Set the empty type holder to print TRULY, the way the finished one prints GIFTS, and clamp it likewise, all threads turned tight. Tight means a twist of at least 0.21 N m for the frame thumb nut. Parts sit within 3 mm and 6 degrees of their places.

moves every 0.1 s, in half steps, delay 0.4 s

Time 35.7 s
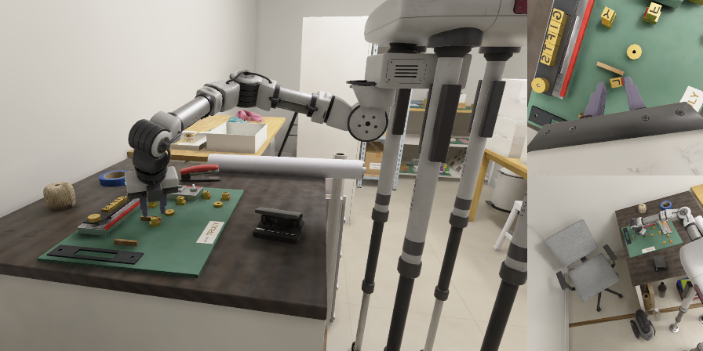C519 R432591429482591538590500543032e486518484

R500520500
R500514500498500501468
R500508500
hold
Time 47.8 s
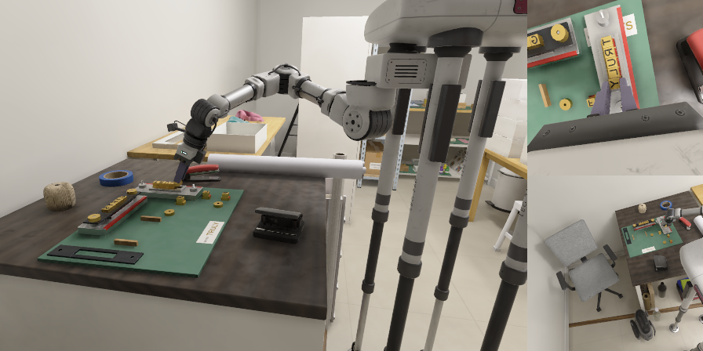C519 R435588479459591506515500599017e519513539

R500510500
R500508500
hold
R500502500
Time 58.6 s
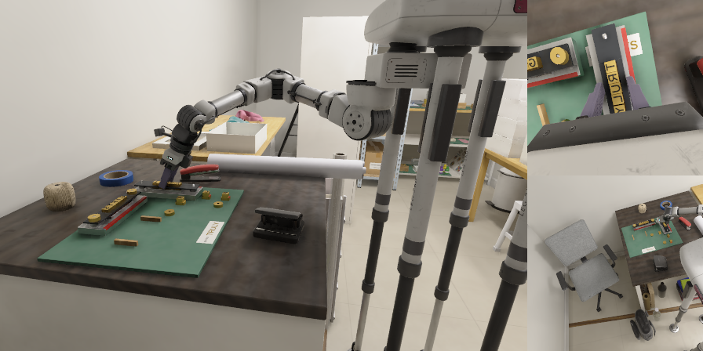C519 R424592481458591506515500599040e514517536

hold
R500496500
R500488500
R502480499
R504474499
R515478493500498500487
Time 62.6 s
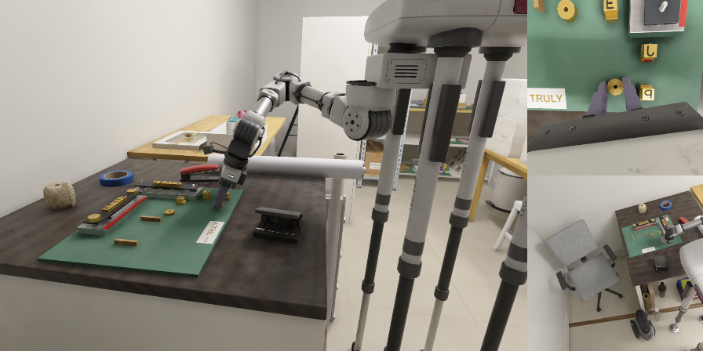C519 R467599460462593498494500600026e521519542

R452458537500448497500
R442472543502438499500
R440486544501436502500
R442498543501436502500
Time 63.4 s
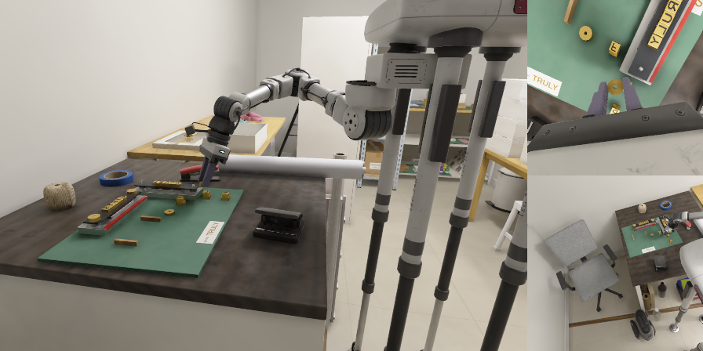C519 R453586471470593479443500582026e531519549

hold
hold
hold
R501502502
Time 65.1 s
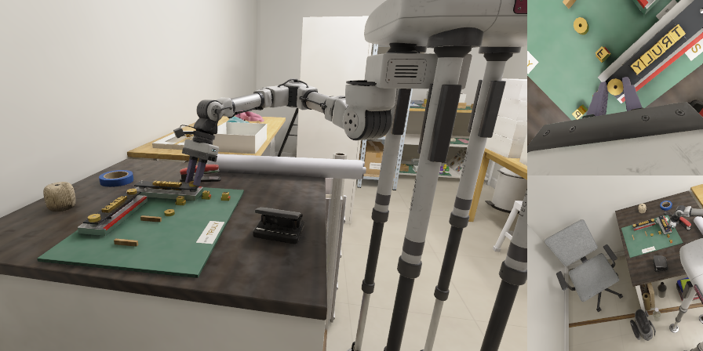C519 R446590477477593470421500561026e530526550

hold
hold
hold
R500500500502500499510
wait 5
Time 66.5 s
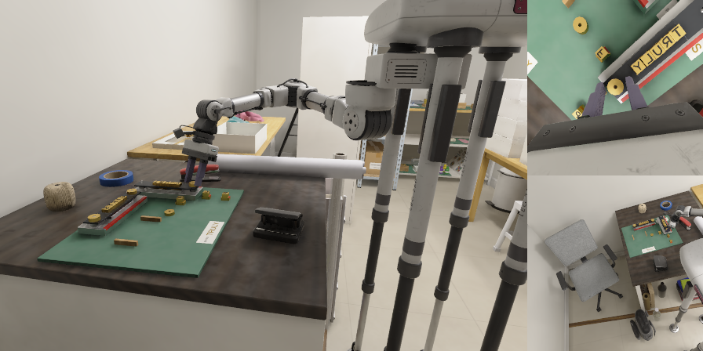C519 R446590477478593471421500561036e529526550

R500502500516418494500
R500500500519404498500
R501500502518398500500
R501500502518398503500
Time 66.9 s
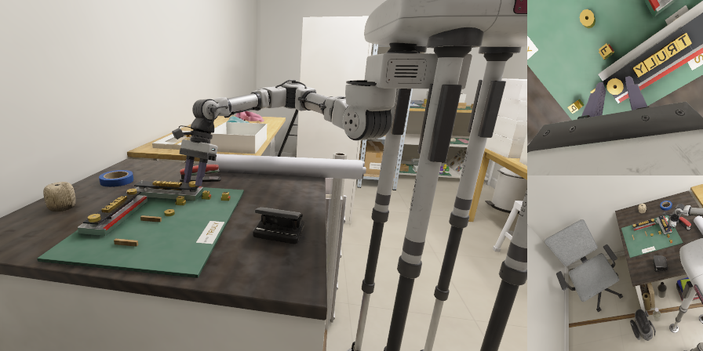C519 R446590477487595470408500539036e525528547

R501502502518398506500
R501502502516398510500
R501500502513400513500
R501500502511408514500
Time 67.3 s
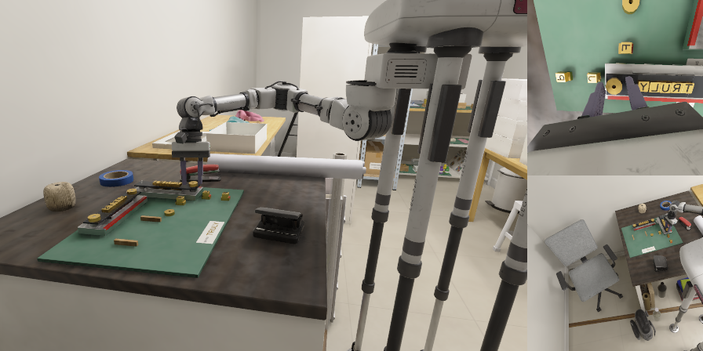C519 R446590477506598480404500472036e516528540

R500500500507420512500
R500502500505440509500
R500500500502460506500
R500500500501478504487
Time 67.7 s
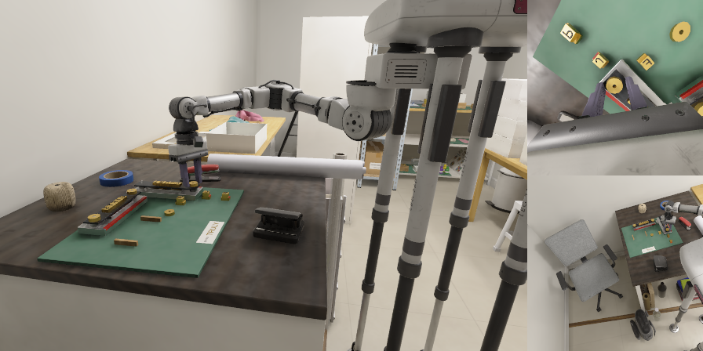C519 R447590477506600496448500415036e512527537

R500500500
R500502500500498500500
hold
hold
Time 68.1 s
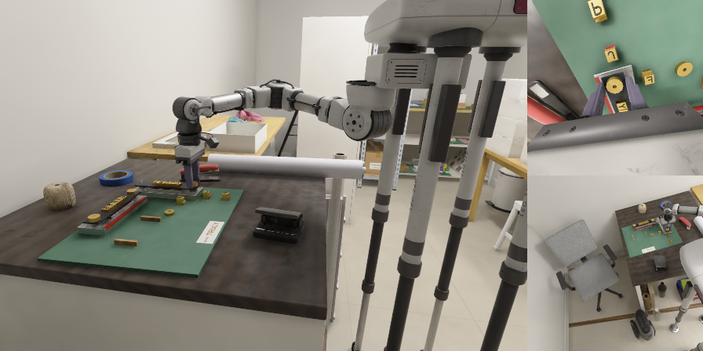C519 R447590477501600500484500401036e513527538

hold
R500500500500500500496
hold
hold
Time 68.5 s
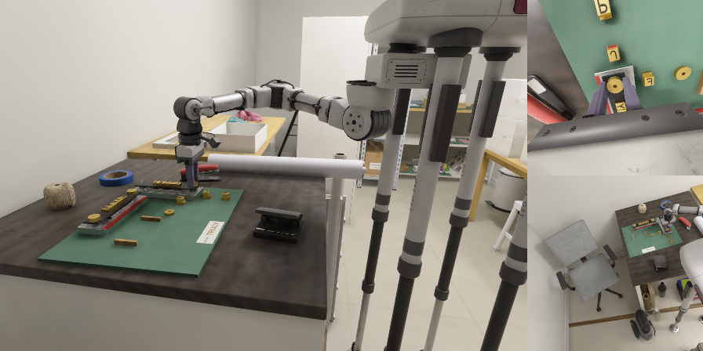C519 R447590478500600500487500401027e513527538

R500502500500544500500
R500502500498590501500
R500502500498610501500
R500502500498610501500
R500500500500610500500
R500500500500610500500
R500500500500610503500
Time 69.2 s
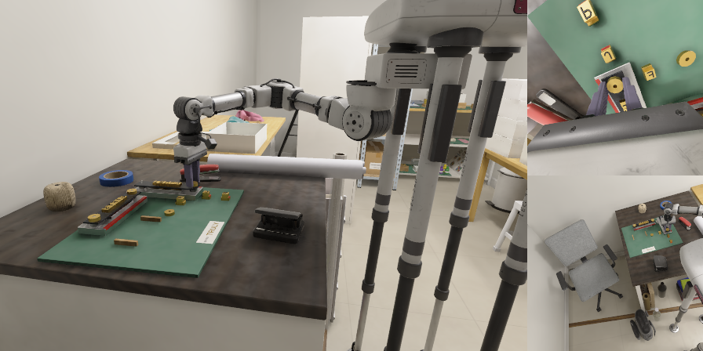C519 R447590478500600500448500415027e513525538

R500500500500610503500
R500500500498610501500
R500500500498610501500
R500500500498612501500
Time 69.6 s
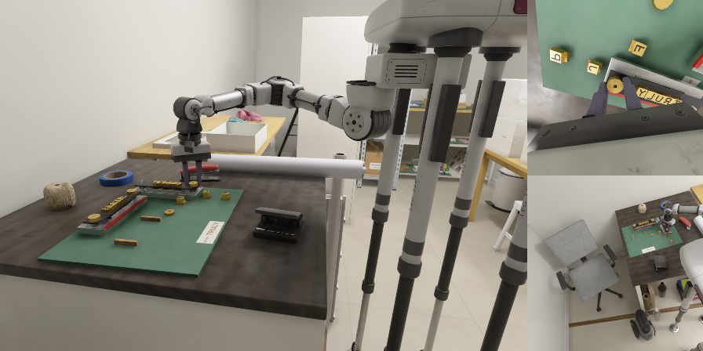C519 R447590478501600500402501478027e513522537

R500500500500612500500
R500500500500610500500
R500500500501610502500
R500500500500610503500
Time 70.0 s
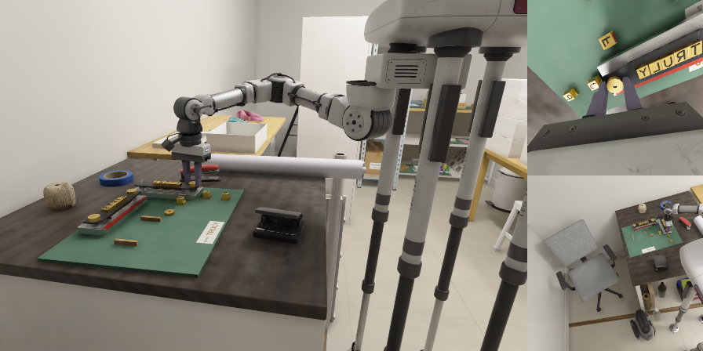C519 R447590478500600500416500555027e514519537

R500500500498610501500
R500500500498610501500
R500500500500612500500
R500500500500612500500
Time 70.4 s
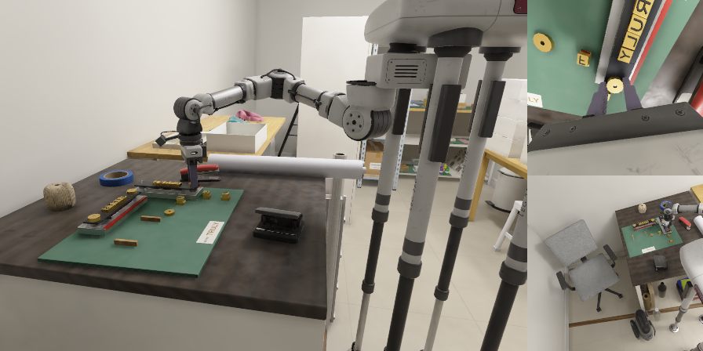C519 R447590478500600500482500598027e514515536

R500500500498610501500
R500500500498610501500e503488497
R500500500498610501500e501508504
R500500500498610501500
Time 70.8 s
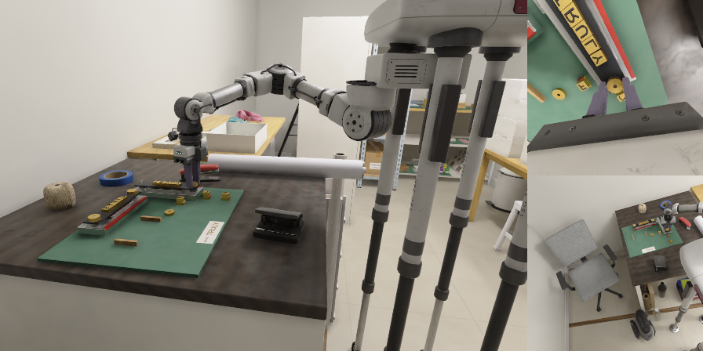C519 R447590478500600500558500581027e514511534

R500500500498604501510e500492497
R500500500500566500506
R500500500500526500500
hold
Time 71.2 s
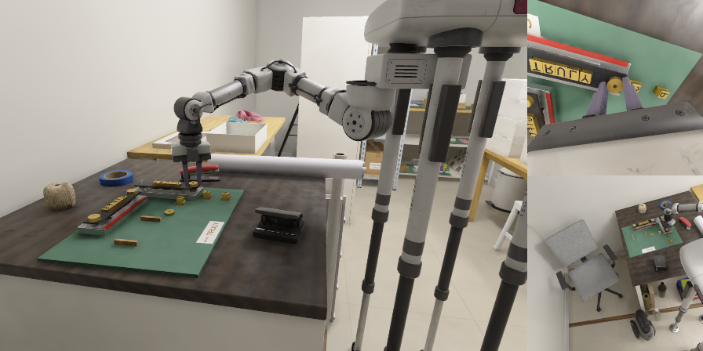C519 R447590477500600500599500515027e514510533

R500500500500492500500
R500500500500454500500
R500500500502414499500
R500500500502394499500
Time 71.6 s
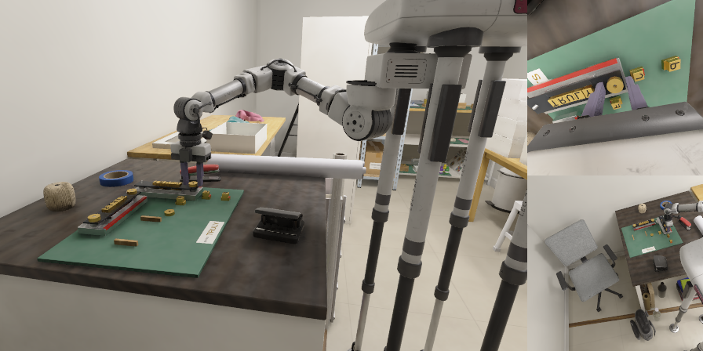C519 R447591477500600500597500475037e514509533

R500500500500390500500
R500500500500390500500
R500500500502390499500
R500500500502390499500
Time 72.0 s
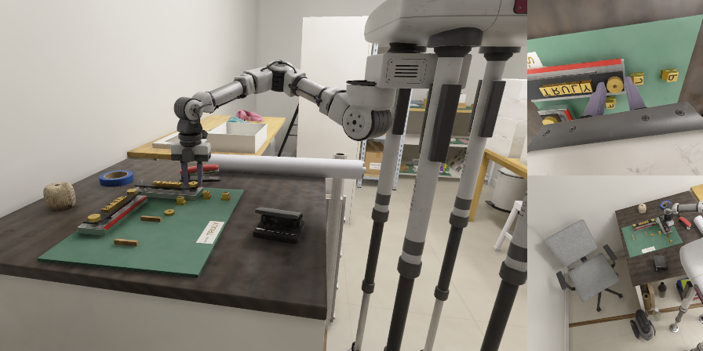C519 R447590477500600500599500516033e514511534

R500502500500388500500
R500502500500388500500
R500500500502390499500
R500500500502390499500e498522504
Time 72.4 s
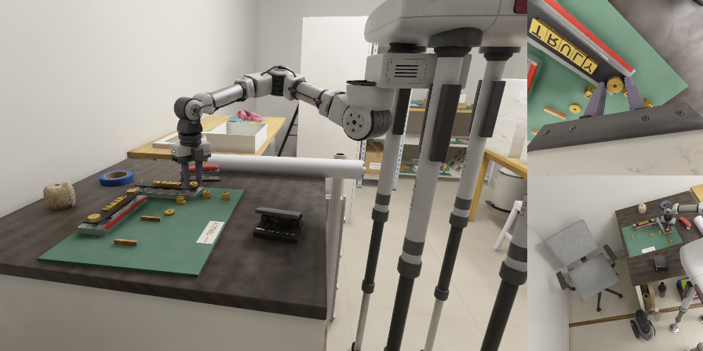C519 R447590477500600500557499582033e514516535

R500500500502390499500
R500500500500390500500
R500500500500390500500
R500502500502390499500
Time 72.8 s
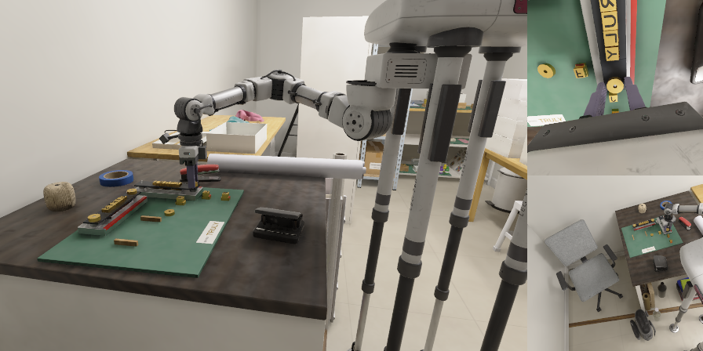C519 R447591478500600500490500599033e514518536

R500500500502388499500
R500500500502388499500
R500500500500390497500
R500500500500390497500
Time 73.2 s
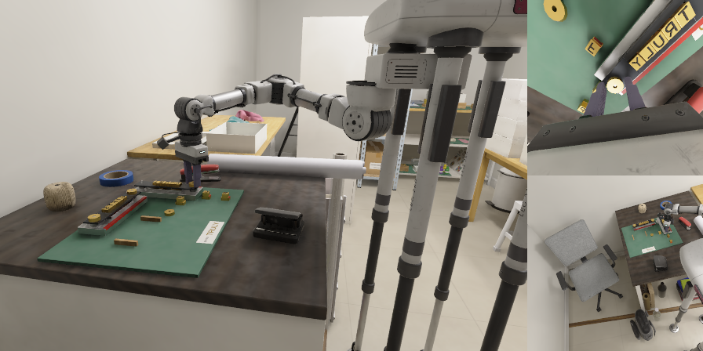C519 R447591478500600500416500554033e514523537

R500500500500390500500
R500500500500390500500
R500500500502390499500
R500500500502388499500
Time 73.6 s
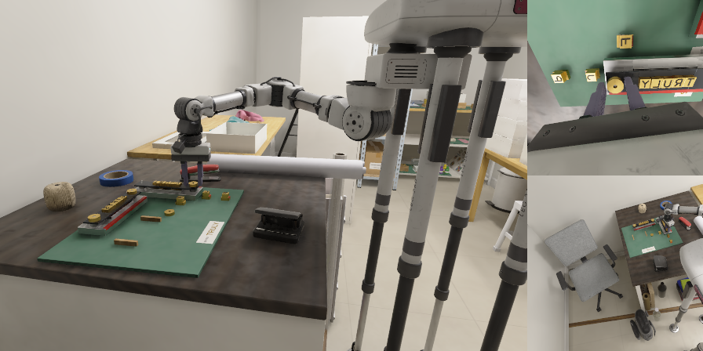C519 R447591478501600500403501476033e513525538

R500500500502388499500
R500500500502390499500
R499500498502398499490
R500502500500434500500
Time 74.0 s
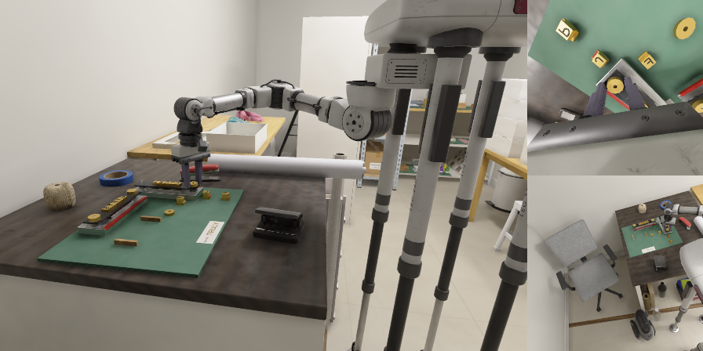C519 R447591478500600500450500413033e513527538

R500500500500474500500
R500500500
hold
R500500500500500500500
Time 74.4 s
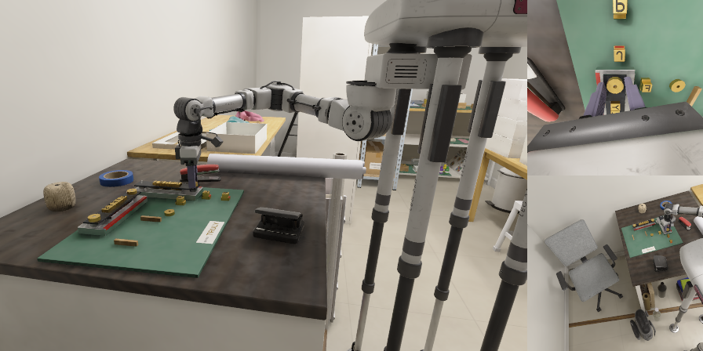C519 R447591477500600501523501403033e513528538

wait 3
R500500500500544500500e501502502
R500500500498590501500
R500500500498610501500
R500500500498610501500
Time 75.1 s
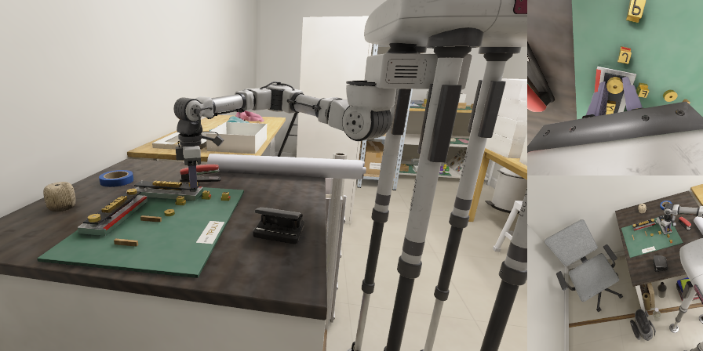C519 R447591478500600501528501404027e513529538

R500500500498610501500
R500500500498610501500
R500500500498610501500
R500500500500610500500
